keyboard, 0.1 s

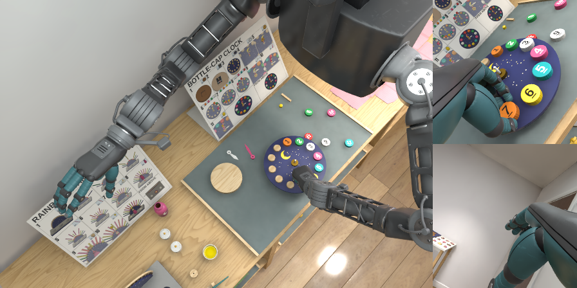R -329 790 233, -40 67 -62, -44 -74 -52, 96, tips 15 -12 123, 21 106 124, 4 106 125, -13 107 122. L 208 1377 457, 0 100 0, 38 0 -92, 26, tips 15 -25 124, 24 -66 125, 5 -66 126, -10 -43 56. Base. Camera 1439, -7 91 41, 100 8 0

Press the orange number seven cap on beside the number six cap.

L> d1 r9 w8 z7 thumb 0 3 0 index 0 -4 0 middle 0 -4 0 ring 0 1 1
